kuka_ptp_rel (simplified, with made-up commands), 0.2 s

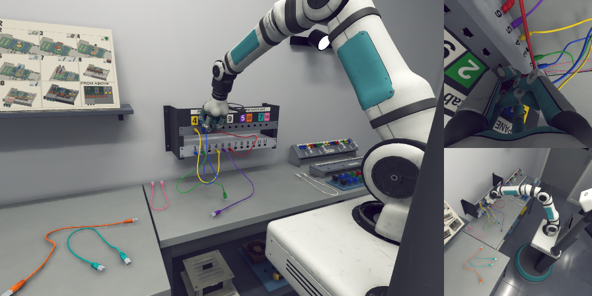R joints -9 25 89 -6 40 -79, 735 90 1122, 45 0 -89, -3 100 -1, 6, tips 0 -4 142, -14 5 114, 5 11 138, -9 15 142, 21 7 89. Torso joints 703. Base. Camera -144 447 1308, 87 -40 -27, -41 -91 2

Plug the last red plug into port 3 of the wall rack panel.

PTP_REL {A1 -0.02, A2 0.29, A3 -0.27, A4 -0.23, A5 -0.42, A6 0.17}
GRIP(0.0)
